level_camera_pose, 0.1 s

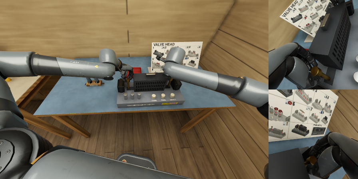R 253 405 464, 0 100 0, 74 0 67, 23, tips 17 29 123, 25 67 125, 6 69 125, -13 40 65. L -43 409 450, 0 100 1, -62 1 -79, 22, tips 17 -27 123, 25 -65 125, 6 -66 124, -13 -40 66. Camera 1358, 0 75 66, 100 0 0
R563601366500600500574500567023t500500500i500500500m500500500r500500500 L489602362500600501438501421022t500500500i500500500m500500500r500500500

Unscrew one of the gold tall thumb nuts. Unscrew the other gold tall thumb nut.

R564601366501600500579499561014t501507498i500496499m500495498r500500502 L489602362501600501433501426018t500497499i500501499m500501499
